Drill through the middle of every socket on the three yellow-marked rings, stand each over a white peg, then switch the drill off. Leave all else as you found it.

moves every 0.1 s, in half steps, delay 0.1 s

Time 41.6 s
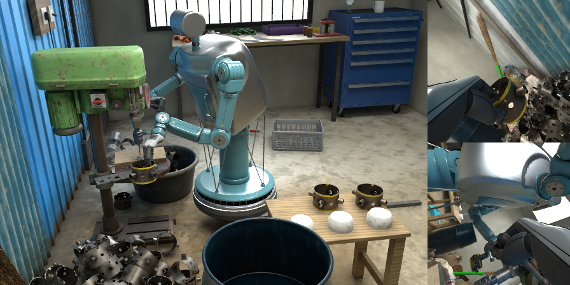C523 R416674773498551414560432459000t515544623i521548625m505544622e453636856 L417694656490592462522539589000t515462624i522450626m505446625e497677685

L468532622502546499500e513502515
L478536621502548499500e519502513
L489540622501548502500e523504514
L498540618501546502500e524504510
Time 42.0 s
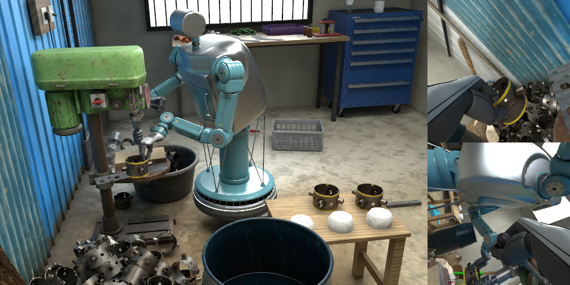C523 R416674773498551414560432459000t515544623i521548625m505544622e453636856 L409701681479592468551539577000t515462624i522450626m505446625e499677688

L500536604502542499500
L504528582502534499500
L506520555502522499500
L504510528501512502500
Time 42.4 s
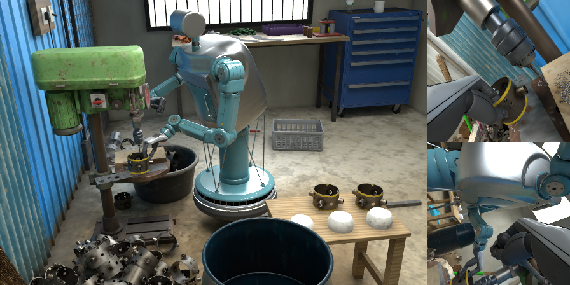C523 R416674773498551414560432459000t515544623i521548625m505544622e453636856 L408708703470592476572538558000t515463624i522450626m505446625e502677690

L501502510
hold
L500498500
hold
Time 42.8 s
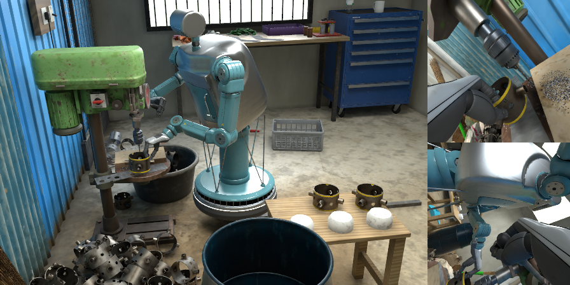C523 R416674773498551414560432459000t515544623i521548625m505544622e453636856 L408710707469592477575538554000t515462624i522450626m505446625e503677690

hold
hold
hold
hold
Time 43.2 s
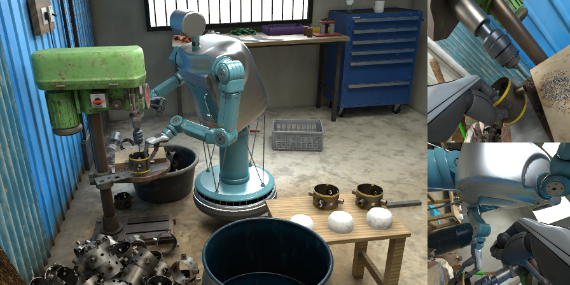C523 R416674773498551414560432459000t515544623i521548625m505544622e453636856 L408710707469592478575538554000t515462624i522450626m505446625e503677690

hold
hold
hold
hold
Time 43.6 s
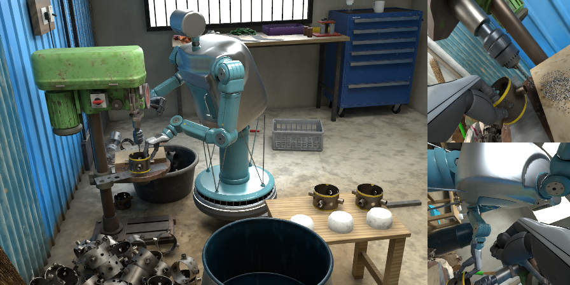C523 R416674773498551414560432459000t515544623i521548625m505544622e453636856 L408710707469592478575538555000t515462624i522450626m505446625e503677690

hold
hold
hold
hold
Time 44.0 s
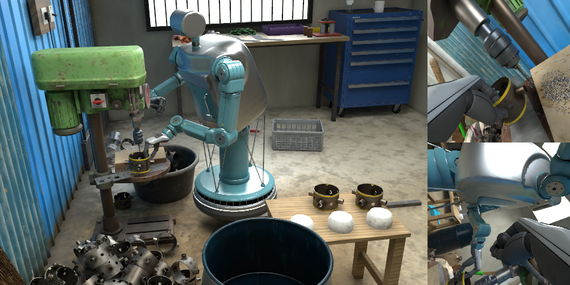C523 R416674773498551414560432459000t515544623i521548625m505544622e453636856 L408710707469592478575538555000t515462624i522450626m505446625e503677690

hold
hold
hold
Lt506478491
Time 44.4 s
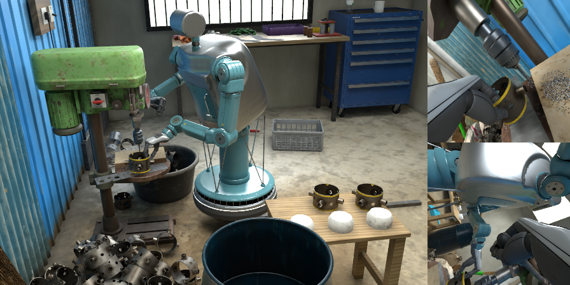C523 R416674773498551414560432459000t515544623i521548625m505544622e453636856 L408710707469592478575538555000t515462624i522450626m505446625e503677690

L501498504501502502500t506480492i498510495
L500496513503512497500t505482493i498508496m499505498
L499496523507520489500t505483494i498507497m499504498
L495498526506514492500t505484494
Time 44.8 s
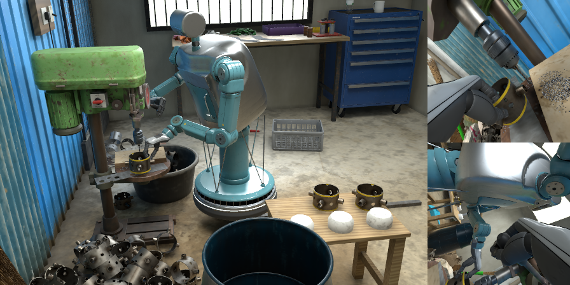C523 R416674773498551414560432459000t515544623i521548625m505544622e453636856 L408710708469593480577537552000t516462624i522449625m505447625e504677690

L497500524t504485495i499508497m500503498
L497502524t504486495i499508497m501503499e487498504
L498504521m501502499e483498499
L498504515e486498494
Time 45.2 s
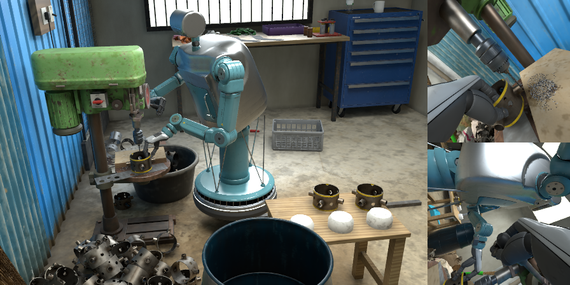C523 R416674773498551414560432459000t515544623i521548625m505544622e453636856 L408710713472595484581532548000t517462624i521448626m504447624e502677690

L500506506t501487496e489498491
L501502502
hold
hold
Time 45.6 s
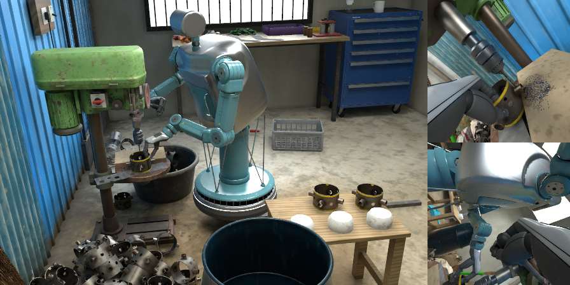C523 R416674773498551414560432459000t515544623i521548625m505544622e453636856 L408712715472595484581532548000t517462624i521448626m505447625e499677689

hold
hold
hold
Lt501488495i500508497
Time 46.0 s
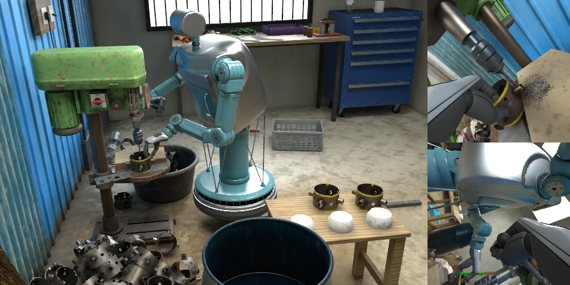C523 R416674773498551414560432459000t515544623i521548625m505544622e453636856 L408712715472595484581532548000t517462624i521448626m505446625e500677689

hold
hold
hold
Lt500487496i499507498
